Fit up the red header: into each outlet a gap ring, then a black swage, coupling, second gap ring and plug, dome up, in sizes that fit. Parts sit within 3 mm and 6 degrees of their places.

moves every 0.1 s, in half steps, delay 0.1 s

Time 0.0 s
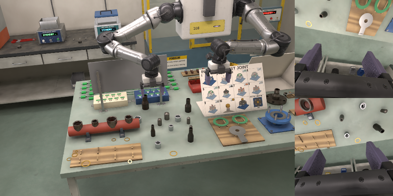C530 R497685591500600500599500514094e437628646 L580667582500600500599500514094e658629605

hold
B502500498
B509500493
B519500486
B528500479
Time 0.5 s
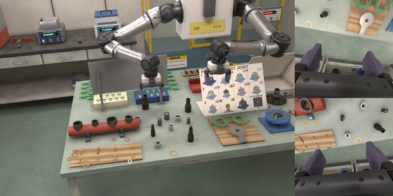C530 R496685591500600500599500512094e437628646 L578667580500600500599500512094e657629603

B536501472
B544502466
B551503461
B557505457
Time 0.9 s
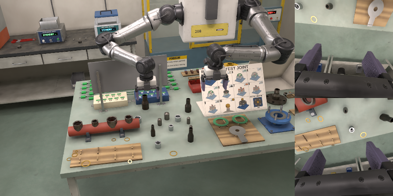C530 R489685582500600500600500503094e436628643 L571667563500600500600500503094e652629582

B562508454
B565510451
B566512449
B566516449
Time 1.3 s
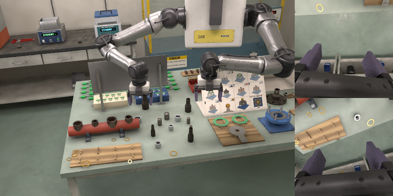C530 R481685568500600500599500489094e436628637 L558667538500600500599500489094e641628546

B565518450
B562520451
B558521453
B553521457
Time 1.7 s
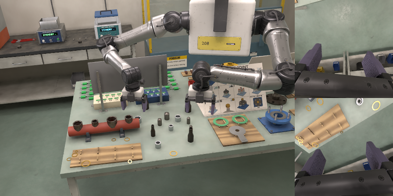C530 R474685555500600500596500474094e440628630 L546667514500600500597500474094e629629509

B547521461
B540520466
B532517472
B524513479
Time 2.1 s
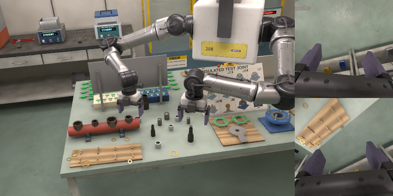C530 R470685547500600500593500463094e445628625 L538667498500600500593500463094e618628482

B516509485
B509505492
hold
hold
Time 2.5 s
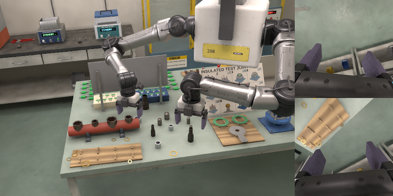C530 R469685545500600500591500459094e447628623 L534667493500600500591500459094e613628472

hold
hold
hold
R500504500 L500504500
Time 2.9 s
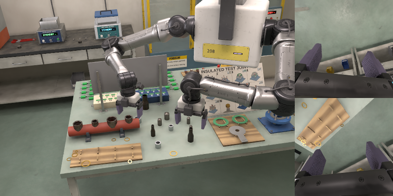C530 R469685545500600500591500459094e447628624 L535667494500600500591500460094e613629472

R500514500e500514500 L500514500e500514500
R500530500e500532500 L500530500e500530500
R502544501e500542500 L502544501e500542500
R500552500e500546500 L500552500e502548501
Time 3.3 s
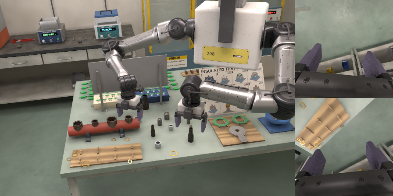C530 R469690545500600500591500459094e448632623 L535672494500600500591500459094e613632472

R498548499e500546500 L500550500e502548501
R500544500e500544500 L500544500e500544500
R502542501e500542500 L500540500e500542500
R500544500e500542500 L500542500e500542500
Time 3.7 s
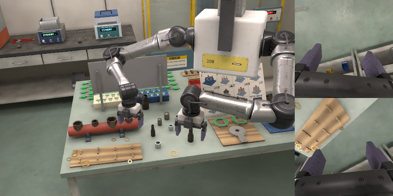C530 R469700545500600500591500459094e448642623 L535682494500600500591500459094e613642472

R500542500e500542500 L500542500e500542500
R500538500e500540500 L500540500e500540500
R500532500e499536502 L500532500e498536499
R500520500e499526502 L500518500e498526499
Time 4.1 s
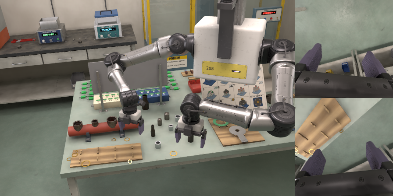C530 R469709545500600500591500459094e448651623 L535691494500600500591500460094e613651472

Le498510499
hold
hold
R500500500
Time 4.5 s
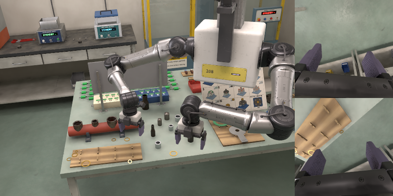C530 R469711545500600500591500459094e447654623 L535692494500600500591500460094e613654472

L500502500
R511506502500500500460
R527520506500498500460
R548534510500496500460
R568546512500494500500
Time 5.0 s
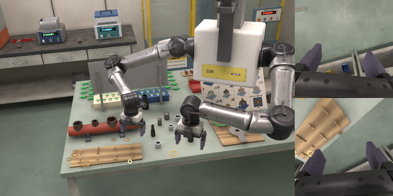C530 R472713546500600500592500460094e448656623 L534693493500600500591500459094e613655472

R577550513500494500468
R580552516500494500500
R580552516500494500500
R581554514500494500500
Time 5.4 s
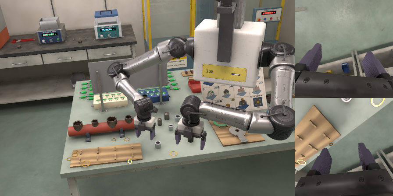C530 R488723549500600500593500464058e452666621 L535693493500600500591500460094e613655472

R580554513500494500500
R579552514500494500500
R577552516
R574550514500496500500
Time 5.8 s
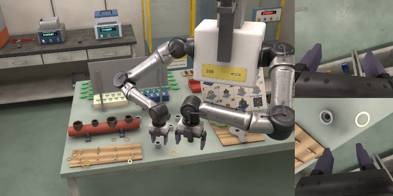C530 R505735552499600500595500468053e459679619 L535693493500600500591500460094e613655472

R563542512501494498500
R550532508
R530520505500498500500
R512508503
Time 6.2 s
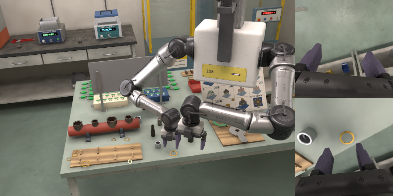C530 R519744555500600500596500471053e467689617 L535693493500600500591500460094e613655472

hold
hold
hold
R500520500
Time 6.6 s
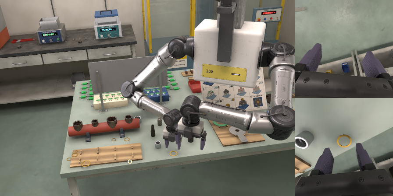C530 R521745555500600500596500471053e468690617 L534693494500600500591500459094e613655472

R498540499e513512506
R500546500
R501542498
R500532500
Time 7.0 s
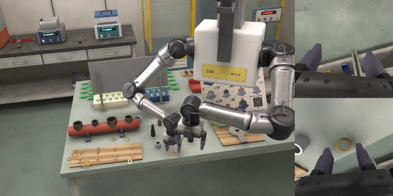C530 R521752555500600500596500472053e470692617 L535693494500600500591500460094e613655472

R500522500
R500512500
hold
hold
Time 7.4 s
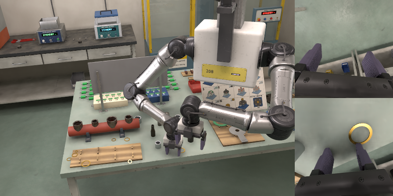C530 R521757555500600500596500472053e471693617 L534693494500600500591500459094e613655472

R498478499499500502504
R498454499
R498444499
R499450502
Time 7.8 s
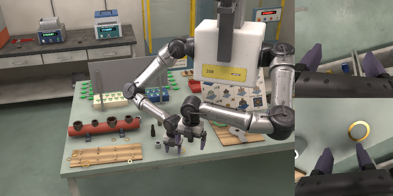C530 R521752555500600500596500472053e470692617 L535693494500600500591500460094e613655472

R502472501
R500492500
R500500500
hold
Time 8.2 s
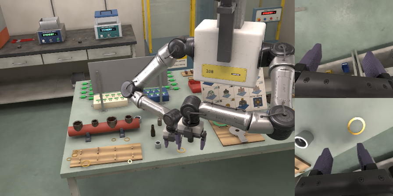C530 R521745555500600500596500472057e468690617 L535693494500600500591500459094e613655472

hold
hold
R510500504500492500496
R519500507500482500500
R527500513500474500500e508508498
